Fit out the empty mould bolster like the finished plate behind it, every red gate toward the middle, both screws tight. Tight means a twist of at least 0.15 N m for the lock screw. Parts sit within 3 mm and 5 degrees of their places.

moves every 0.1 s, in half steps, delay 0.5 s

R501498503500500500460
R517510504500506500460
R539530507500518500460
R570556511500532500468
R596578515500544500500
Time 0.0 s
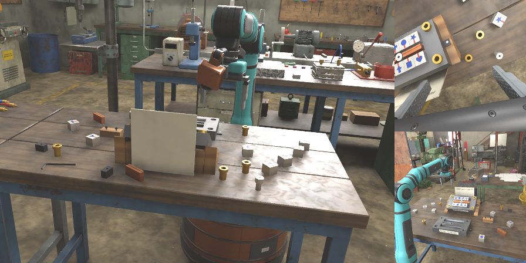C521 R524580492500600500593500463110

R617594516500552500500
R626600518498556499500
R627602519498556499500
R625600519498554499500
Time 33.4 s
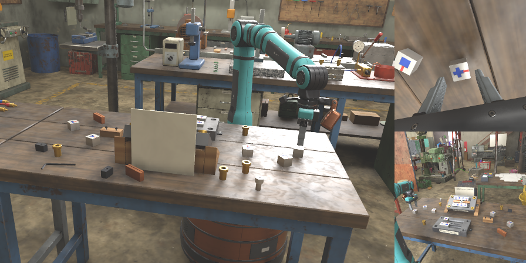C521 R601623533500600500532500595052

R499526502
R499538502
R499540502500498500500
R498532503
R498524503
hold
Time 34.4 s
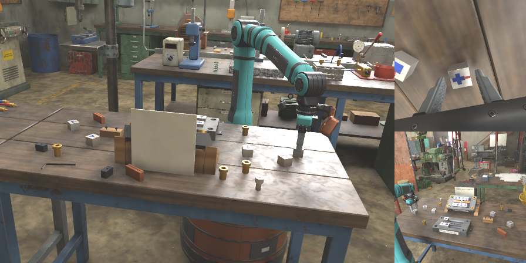C521 R601629533500600500531500595052

R501498503500500500460
R499498502500500500465
hold
hold
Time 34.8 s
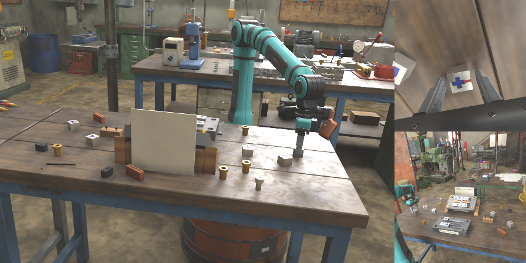C521 R601631533500600500531500595052

R495472504500504500500
R487448508500510500500
R469436520500526500500
R449442533500542500500
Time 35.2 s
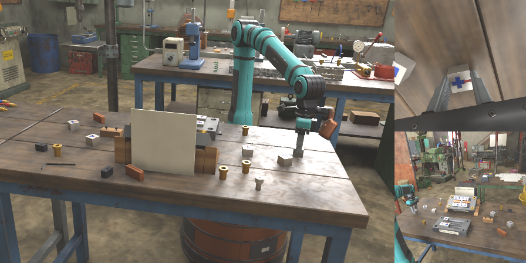C521 R601631533500600500530500595035

R428460543500558500500
R412472551500570500500
R402482559500580500500
R395484562499586502500
R391486564499590502500
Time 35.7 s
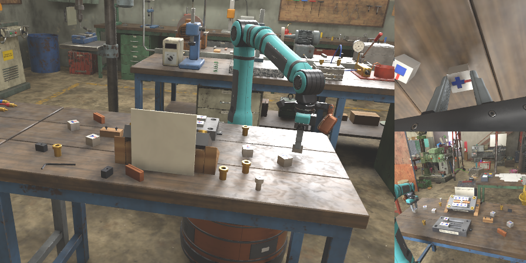C521 R599626534500600500535500594035

R390484566499590502500
R390486566501590503500
R390486566501590503500
R389486565502590501500
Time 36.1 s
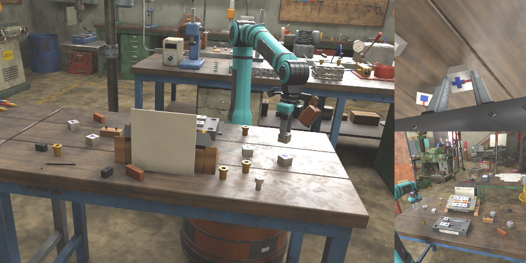C521 R587620541501600500566499575035

R390486566502592501500
R390486566502592501500
R391486564501592503500
R389486565501590503500
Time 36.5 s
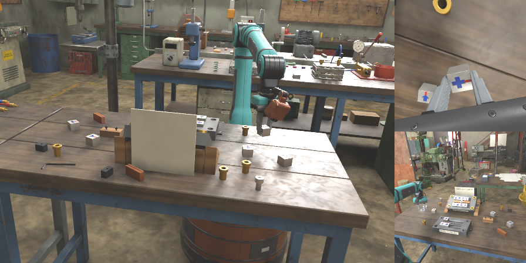C521 R569619552501600500594499534035

R389486565501590503500
R390486566501590503500
R390486566501590503500
R390486566502590501500
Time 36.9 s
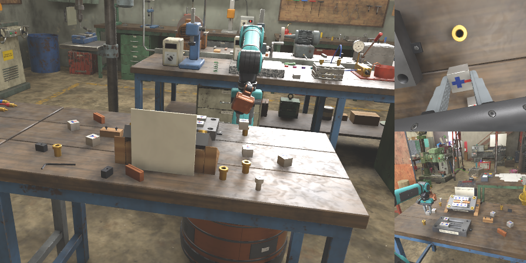C521 R554617560501600500600499490035

R389486565502590501500
R391486564503590502500
R395488562503586502500
R406488557503576502500
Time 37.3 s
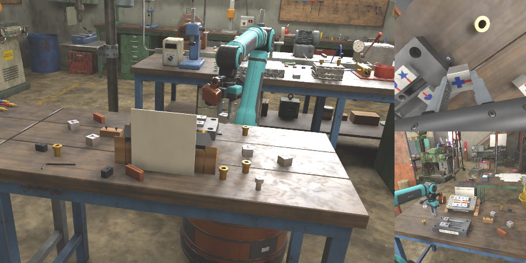C521 R536615570501600499582499443035

R419490549502566501500
R431496541502556501500
R444504532502546501500
R459518525502534501500
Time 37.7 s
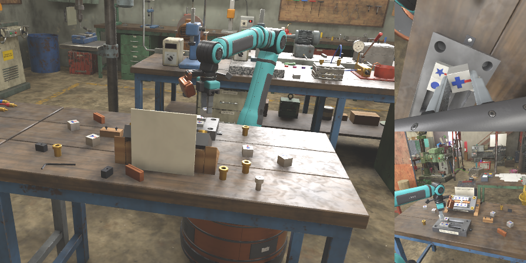C521 R516613582501600499538499408035

R473528515502522501500
R486524510
hold
hold
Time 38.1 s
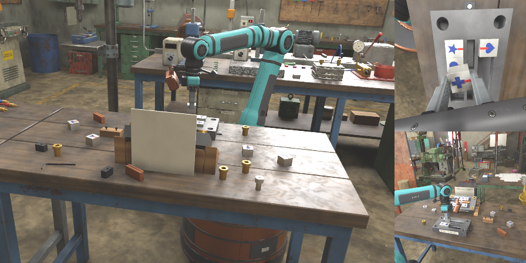C521 R502612590501600500499500400035

hold
hold
hold
hold
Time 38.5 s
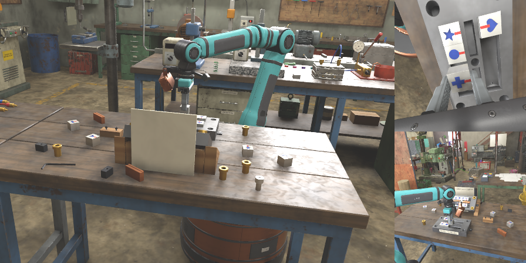C521 R497616593500600500484500401035

hold
R503498502
hold
hold
R502496501
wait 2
R502508501
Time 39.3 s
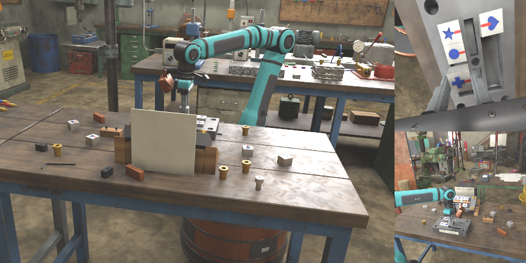C521 R496617593500600501483501401035

R502518501
R502522501
R501518503
R501514503
R501512503
R503512502
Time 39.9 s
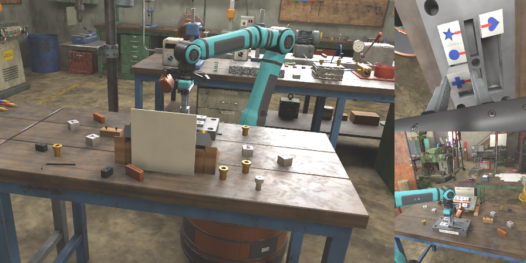C521 R497617593500600501483501401035

R503516502499500502500
R504516501
R503516502
R502510501
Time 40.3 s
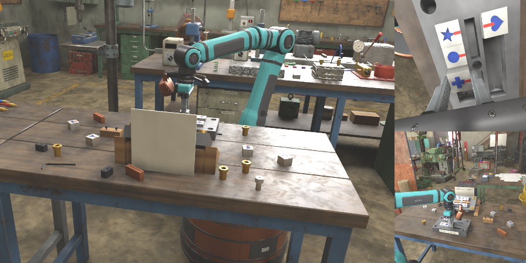C521 R497621593500600501483501401035

hold
hold
hold
R501500503500500500510
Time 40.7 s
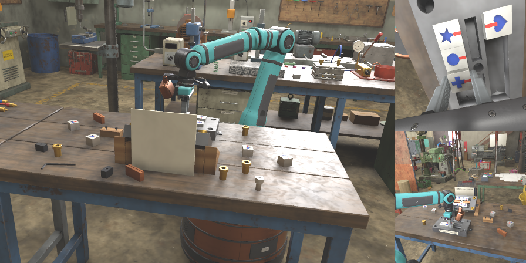C521 R497624593500600500483500401035

R501500503500500500508
R502496501
R500472500
R497448498498498499500
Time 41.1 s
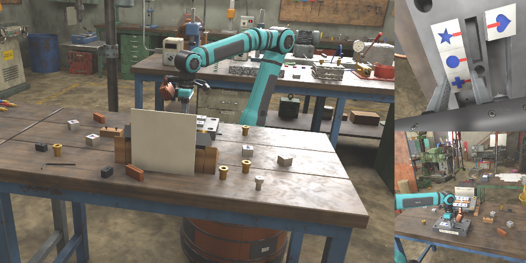C521 R497625593500600500483500401035

R482436490498492499500
R464440478500486500509
R439460461500476500500
R418480447500468500500
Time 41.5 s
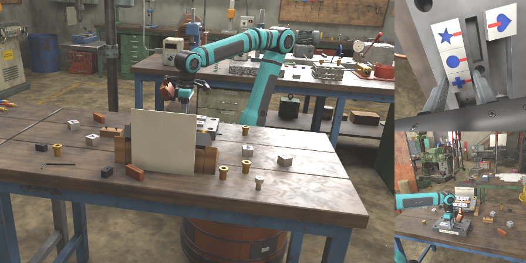C521 R497626593500600500483500401043

R395494431500458500500
R376500419500450500500
R366504412500446500500
R360504410500444500500
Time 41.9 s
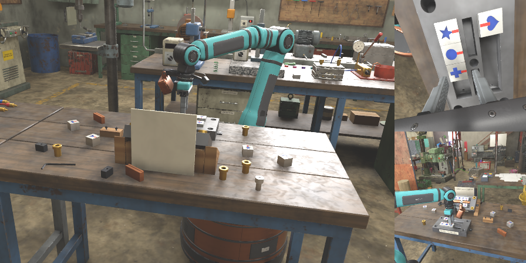C521 R495617592500600500487500401043

R359504409499444502500
R359504409499444502500
R360504407499444502500
R361504409499444502500
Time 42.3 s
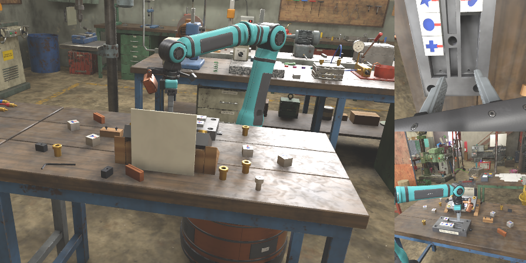C521 R480615581500600500508500400052

R364504408499444502500
R368504410499446502500
R381502419500452500500
R395502431500458500500
